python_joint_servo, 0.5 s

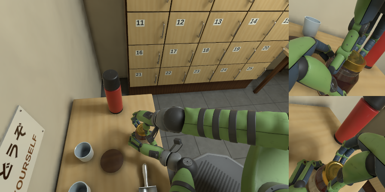R joints -80 81 -57 86 25 28 43, 593 214 93, 1 0 -100, 99 -15 1, 63, tips 16 2 146, 24 80 144, 6 81 144. L joints 64 78 50 136 -11 -76 -15, 599 207 32, 69 -50 -53, -65 -75 -14, 66, tips 15 0 148, 23 -81 144, 6 -82 144. Torso joints 478. Camera 434 467 720, 35 -51 -78, -79 -61 5
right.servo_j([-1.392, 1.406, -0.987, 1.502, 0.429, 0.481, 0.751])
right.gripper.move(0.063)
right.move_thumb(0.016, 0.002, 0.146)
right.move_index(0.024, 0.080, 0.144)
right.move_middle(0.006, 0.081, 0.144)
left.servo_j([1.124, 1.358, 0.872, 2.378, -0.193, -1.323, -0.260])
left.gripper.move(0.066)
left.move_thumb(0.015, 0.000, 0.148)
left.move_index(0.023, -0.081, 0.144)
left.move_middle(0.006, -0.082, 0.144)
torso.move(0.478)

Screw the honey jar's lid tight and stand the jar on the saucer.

right.servo_j([-1.397, 1.447, -1.019, 1.467, 0.441, 0.550, 0.821])
right.gripper.move(0.048)
right.move_thumb(0.016, 0.016, 0.148)
right.move_index(0.022, 0.072, 0.143)
right.move_middle(0.006, 0.078, 0.143)
left.servo_j([1.124, 1.357, 0.874, 2.377, -0.189, -1.319, -0.259])
left.gripper.move(0.050)
left.move_thumb(0.016, -0.027, 0.150)
left.move_index(0.021, -0.055, 0.138)
left.move_middle(0.006, -0.068, 0.141)
